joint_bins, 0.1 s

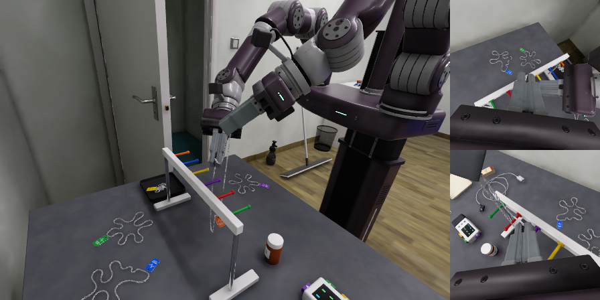R joints -24 48 29 58 91 28 64, 600 170 1043, 38 69 -62, 88 -48 0, 3. L joints 14 26 13 103 98 28 53, 594 213 1142, 68 -31 -66, -42 -91 0, 3. Torso joints 819. Base. Camera 752 590 1292, -34 -83 -44, -93 35 6

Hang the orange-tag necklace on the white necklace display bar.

129 116 133 138 129 127 126 16 128 124 133 133 133 129 119 16 128 128 128 128
